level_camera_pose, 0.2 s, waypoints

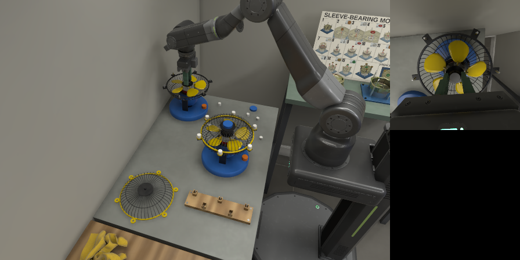R -46 696 1047, 0 100 0, 32 0 95, 29. Base. Camera 862, -1 69 72, 100 2 0
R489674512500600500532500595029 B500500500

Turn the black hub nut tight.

R489674512500600500531500595044
